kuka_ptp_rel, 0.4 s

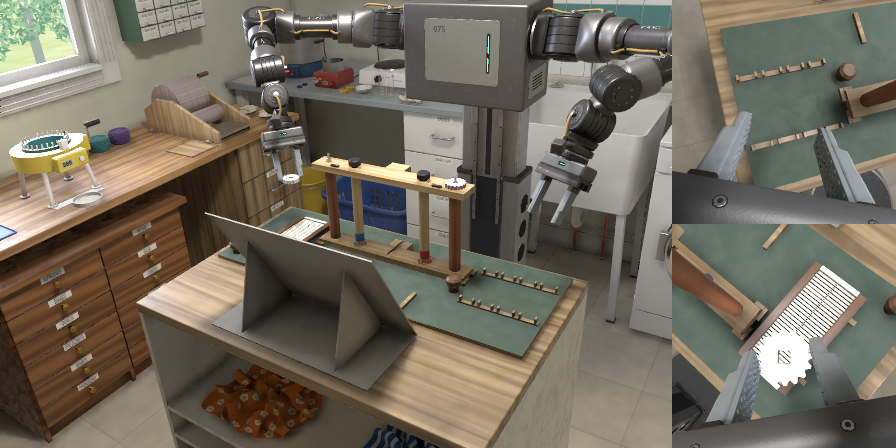R joints 102 61 -120 115 -41 -2 -92, 516 -309 186, 30 39 -87, 79 -61 0, 44. L joints 109 72 -122 128 -47 -19 -66, 480 369 209, 48 -22 -85, -41 -91 0, 56. Torso joints 879. Base. Camera 1664 754 826, -69 -56 -46, -59 80 -8

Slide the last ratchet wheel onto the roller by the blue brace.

R: PTP_REL {A1 7.83, A2 -5.41, A3 4.89, A4 1.83, A5 -6.87, A6 11.27, A7 -1.16}
R: GRIP(34.1)
